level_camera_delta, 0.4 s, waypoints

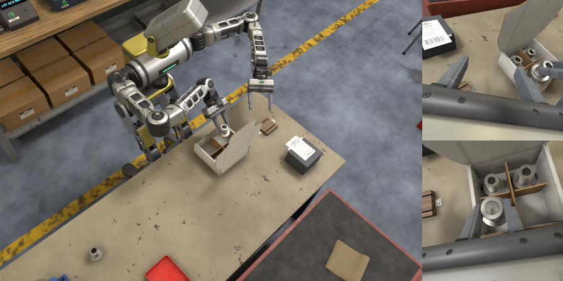R 164 1315 985, 45 75 -48, -73 1 -68, 35. L 323 1257 1066, 2 46 -89, -100 0 -2, 78. Base. Camera 1429, 7 82 57, 100 -8 0

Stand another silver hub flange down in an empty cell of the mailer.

R498539498500500500466 L500500500
